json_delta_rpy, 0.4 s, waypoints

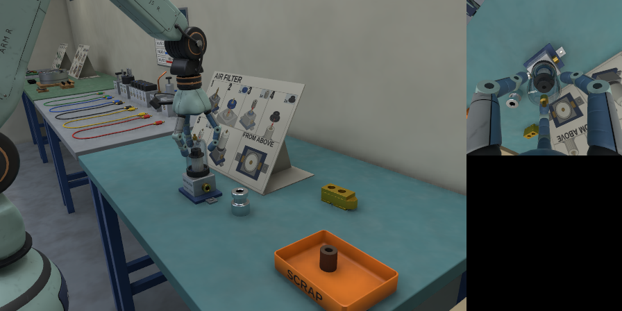R 416 98 133, 0 1 -100, 92 38 0, 60, tips 0 -39 147, 33 19 146, -33 19 146. Base. Camera 19 -712 439, 50 79 -35, 83 -55 -6

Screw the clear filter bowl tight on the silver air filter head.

{"arm": {"position": {"x": 0.0, "y": 0.1, "z": -0.1}, "rotation": {"roll": 0.0, "pitch": 0.0, "yaw": -5.2}, "grip": 0.36, "thumb": {"thumb_x": 0.0, "thumb_y": 6.0, "thumb_z": 0.0}, "index": {"index_x": -4.0, "index_y": -2.0, "index_z": 1.0}, "middle": {"middle_x": 4.0, "middle_y": -2.0, "middle_z": 1.0}}}
